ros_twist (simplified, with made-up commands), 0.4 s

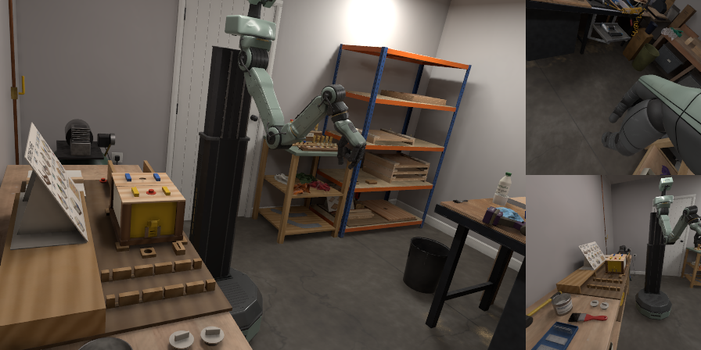R 674 128 348, -17 4 -99, 91 39 -14, 10, tips 19 36 148, 21 77 150, 8 53 89, -13 48 80. Base. Camera 1680 -896 679, -80 52 -29, 50 85 15

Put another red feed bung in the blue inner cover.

twist: {linear: {x: 0.000, y: 0.000, z: 0.000}, angular: {x: 0.00, y: 0.00, z: 0.00}}
gripper: {position: 0.010}
thumb: {thumb_x: 0.000, thumb_y: 0.000, thumb_z: 0.000}
index: {index_x: 0.000, index_y: 0.000, index_z: 0.000}
middle: {middle_x: 0.000, middle_y: 0.000, middle_z: 0.000}
ring: {ring_x: 0.000, ring_y: 0.000, ring_z: 0.000}
cmd_vel: {linear: {x: -0.246, y: -0.001}, angular: {z: 0.045}}
